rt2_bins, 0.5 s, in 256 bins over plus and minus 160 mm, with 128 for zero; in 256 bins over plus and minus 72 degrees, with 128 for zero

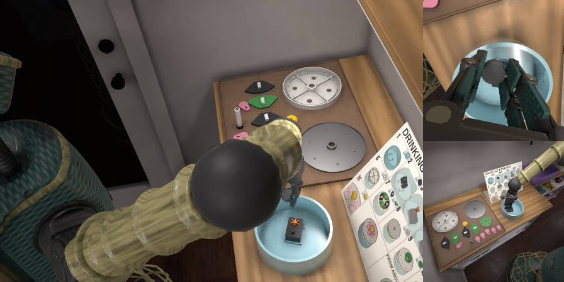R 563 -317 130, 1 1 -100, 40 -92 -1, 30. Base. Camera 90 -832 1142, 33 59 -74, 76 -63 -16

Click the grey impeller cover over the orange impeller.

0 117 100 91 128 127 129 254 128 128 128
